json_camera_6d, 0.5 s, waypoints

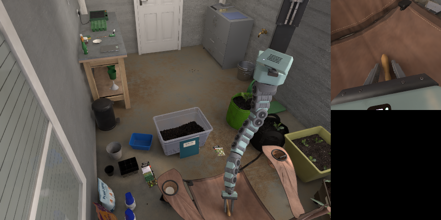R 490 780 1640, -4 100 3, -100 -4 5, 40. Base. Camera 2032, 0 -75 -66
{"arm": {"position": [0.490, 0.780, 1.640], "rotation": [-0.051, 0.027, -0.998, -0.998, -0.040, 0.050], "gripper": 0.040}, "base": [0.000, 0.000, 0.000]}

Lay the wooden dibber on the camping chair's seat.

{"arm": {"position": [0.490, 0.704, 1.601], "rotation": [-0.050, 0.027, -0.998, -0.998, -0.040, 0.049], "gripper": 0.040}, "base": [0.000, 0.000, 0.000]}
